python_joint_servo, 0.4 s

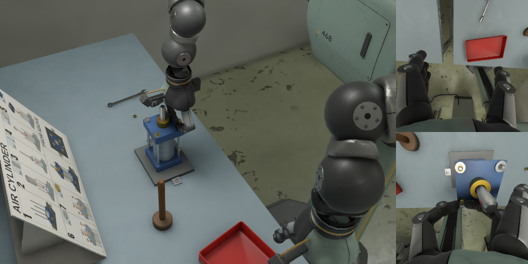R joints 116 28 -122 112 -63 15 -102, 489 -135 157, 0 1 -100, 5 -100 -1, 8, tips 0 -14 129, 23 98 134, 0 12 131, -23 99 132. L joints -33 139 32 90 -77 39 -148, 537 401 340, 0 0 -100, 0 -100 0, 126, tips 0 76 145, 23 -74 147, 0 -74 147, -23 -74 147. Torso joints 816. Base. Camera 866 606 996, -35 -60 -72, -88 47 4
right.servo_j([2.032, 0.482, -2.132, 1.951, -1.106, 0.253, -1.777])
right.gripper.move(0.008)
right.move_thumb(0.000, -0.014, 0.129)
right.move_index(0.023, 0.098, 0.134)
right.move_middle(0.000, 0.012, 0.131)
right.move_ring(-0.023, 0.099, 0.132)
left.servo_j([-0.577, 2.420, 0.563, 1.579, -1.347, 0.678, -2.575])
left.gripper.move(0.126)
left.move_thumb(0.000, 0.076, 0.145)
left.move_index(0.023, -0.074, 0.147)
left.move_middle(0.000, -0.074, 0.147)
left.move_ring(-0.023, -0.074, 0.147)
torso.move(0.816)
base.move(0.000, 0.000, 0.000)

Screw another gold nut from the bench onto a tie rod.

right.servo_j([2.031, 0.482, -2.132, 1.951, -1.107, 0.253, -1.775])
right.gripper.move(0.000)
right.move_thumb(0.000, -0.012, 0.128)
right.move_index(0.023, 0.103, 0.129)
right.move_middle(0.000, 0.010, 0.130)
right.move_ring(-0.023, 0.103, 0.129)
